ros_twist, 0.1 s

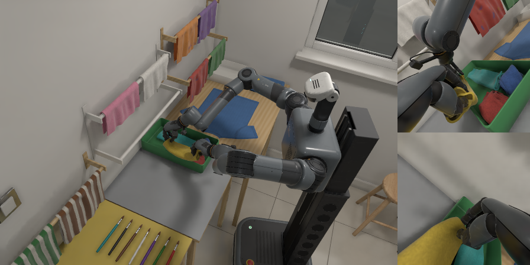R 677 -189 113, -1 0 -100, 97 -24 -1, 0, tips 21 42 121, 25 61 125, 6 58 125, -13 52 121. L 513 -95 142, 25 -22 -94, -72 61 -34, 0, tips 14 -43 121, 25 -58 124, 6 -60 124, -13 -54 121. Base. Camera 465 1039 1346, 4 -73 -68, -99 -12 7

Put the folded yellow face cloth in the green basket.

right_twist: {linear: {x: 0.063, y: -0.053, z: -0.072}, angular: {x: 0.01, y: -0.04, z: 0.58}}
right_gripper: {position: 0.000}
right_thumb: {thumb_x: 0.000, thumb_y: 0.000, thumb_z: 0.000}
right_index: {index_x: 0.000, index_y: 0.000, index_z: 0.000}
right_middle: {middle_x: 0.000, middle_y: 0.000, middle_z: 0.000}
right_ring: {ring_x: 0.000, ring_y: 0.000, ring_z: 0.000}
left_twist: {linear: {x: 0.029, y: -0.137, z: -0.026}, angular: {x: -0.06, y: -0.08, z: 0.58}}
left_gripper: {position: 0.000}
left_thumb: {thumb_x: 0.000, thumb_y: 0.000, thumb_z: 0.000}
left_index: {index_x: 0.000, index_y: 0.000, index_z: 0.000}
left_middle: {middle_x: 0.000, middle_y: 0.000, middle_z: 0.000}
left_ring: {ring_x: 0.000, ring_y: 0.000, ring_z: 0.000}
cmd_vel: {linear: {x: 0.000, y: 0.000}, angular: {z: 0.00}}
